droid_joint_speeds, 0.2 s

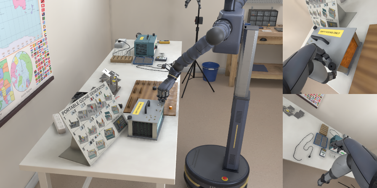R joints 41 123 -11 118 117 -70 19, 362 -411 545, 0 0 -100, 100 0 0, 96, tips 15 -12 123, 21 106 124, 4 106 125, -13 107 122, -28 104 102. L joints 9 100 -54 118 30 -56 119, 345 549 133, 0 0 -100, -49 -87 0, 16, tips 15 -25 124, 15 -69 126, 6 -43 74, -10 -41 66, -21 -39 60. Torso joints 921. Base. Camera -57 2094 909, 30 -86 -42, -94 -33 0

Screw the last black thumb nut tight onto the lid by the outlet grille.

[0.00, 0.00, 0.00, 0.00, 0.00, 0.00, 0.00, 0.00, 0.000, 0.000, 0.000, 0.000, 0.000, 0.000, 0.000, 0.000, 0.000, 0.000, 0.000, 0.000, 0.000, 0.000, 0.000, 0.00, 0.01, -0.01, 0.01, -0.01, 0.01, 0.02, 0.89, 0.001, -0.013, 0.000, 0.001, 0.021, 0.001, 0.000, 0.000, 0.000, 0.000, 0.000, 0.000, 0.000, 0.000, 0.000, 0.000, 0.000, 0.000, 0.00]
